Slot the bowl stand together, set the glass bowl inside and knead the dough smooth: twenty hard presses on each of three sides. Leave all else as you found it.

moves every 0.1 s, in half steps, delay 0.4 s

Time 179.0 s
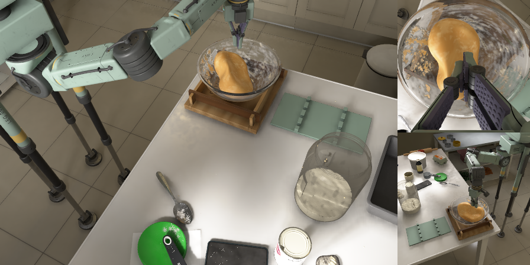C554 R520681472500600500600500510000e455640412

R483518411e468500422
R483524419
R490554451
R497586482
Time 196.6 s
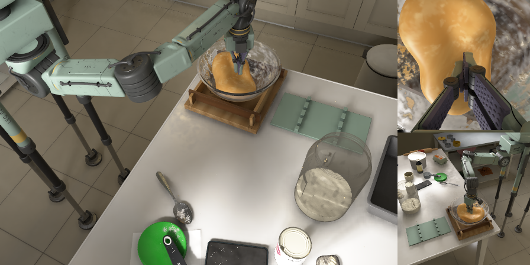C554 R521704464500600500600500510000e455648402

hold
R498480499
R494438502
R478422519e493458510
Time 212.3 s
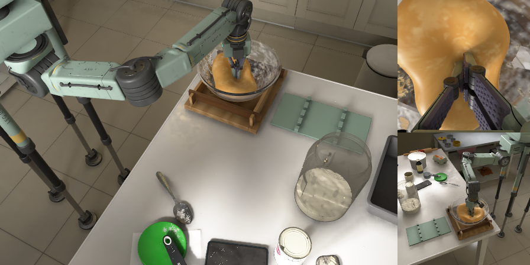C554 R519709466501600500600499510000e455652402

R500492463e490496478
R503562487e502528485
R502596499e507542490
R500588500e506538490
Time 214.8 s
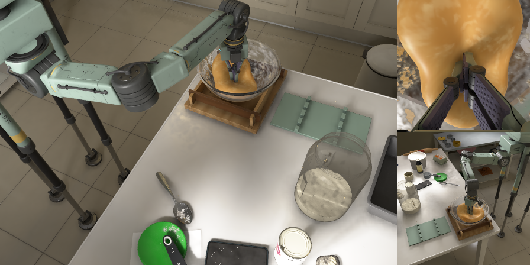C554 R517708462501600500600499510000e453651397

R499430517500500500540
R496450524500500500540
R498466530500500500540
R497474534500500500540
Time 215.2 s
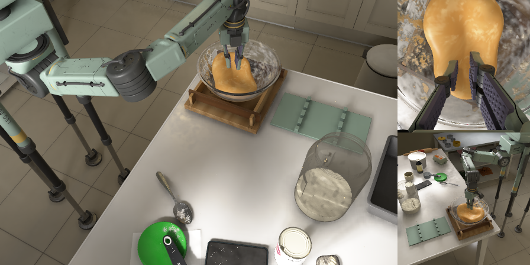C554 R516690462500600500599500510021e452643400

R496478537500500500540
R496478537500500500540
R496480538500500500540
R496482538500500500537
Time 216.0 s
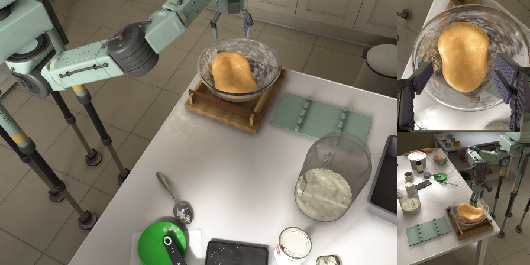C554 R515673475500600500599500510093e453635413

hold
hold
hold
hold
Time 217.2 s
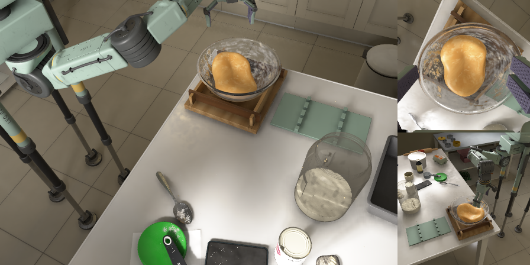C554 R515670481500600500599500510120e454634418

done
